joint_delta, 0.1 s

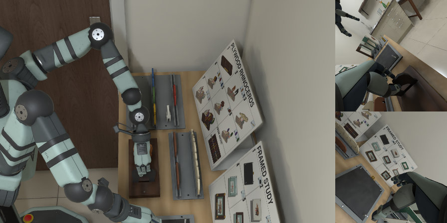R joints 156 -14 -45 126 -45 -4 -11, 455 -308 258, 0 0 -100, 100 0 0, 81, tips 13 -10 103, 18 89 104, 3 90 105, -11 90 102. L joints 112 21 45 101 9 -15 -91, 461 -7 85, 4 -6 -100, -4 100 -6, 10, tips 12 -23 104, 13 -55 106, 6 -37 62, -8 -34 55. Torso joints 727. Base. Camera 473 -968 1522, 5 65 -76, 100 -7 1

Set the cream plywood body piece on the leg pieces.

L527509509519513509534501t500501500i500500500m500500500r500500500 B500500500
